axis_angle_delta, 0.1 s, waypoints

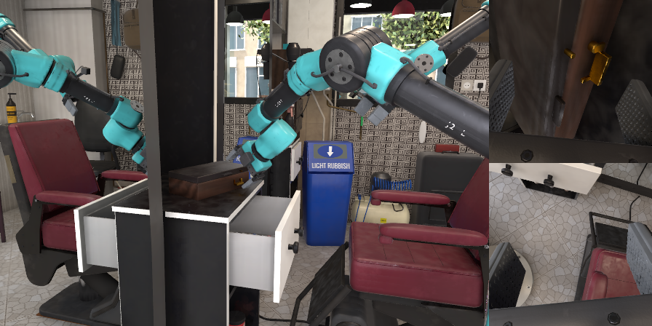R 516 -240 440, 55 26 -79, 64 -75 19, 94. L 835 -16 261, 76 -7 -64, -64 6 -77, 94. Camera 167 924 509, 56 -81 -19, -82 -57 1

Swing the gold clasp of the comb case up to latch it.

left position: 1.4 1.4 -1.0; rotation: 0.04 -0.14 0.99 0.5
